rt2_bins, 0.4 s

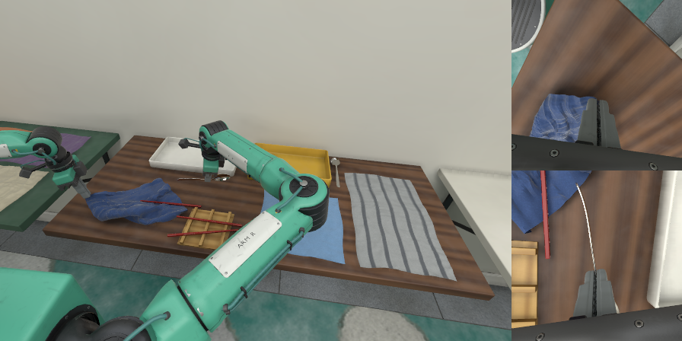R 673 -221 83, 15 21 -97, 96 19 19, 2. L 555 164 72, 6 -16 -99, 92 40 -1, 2. Base. Camera -41 -431 698, 78 4 -62, 8 -100 4

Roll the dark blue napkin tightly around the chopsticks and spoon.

0 147 104 120 112 170 115 255 128 128 128 128 128 128 255 128 128 128
